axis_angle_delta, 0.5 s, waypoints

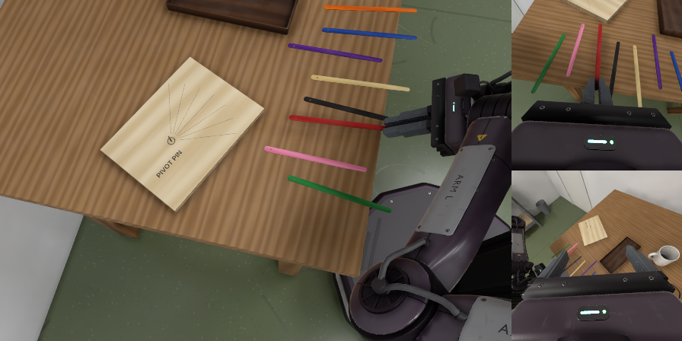R 487 -394 384, 40 70 -59, 79 -59 -16, 110. L 286 -98 40, 76 10 -64, 13 -99 0, 7. Camera 388 246 693, 14 -30 -94, -96 -28 -5

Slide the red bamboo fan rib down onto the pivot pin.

right position: 0.1 0.1 0.0; rotation: -0.81 -0.56 -0.18 0.1
left position: 15.5 7.9 1.7; rotation: -0.34 0.93 0.10 1.0; gripper: 0.0
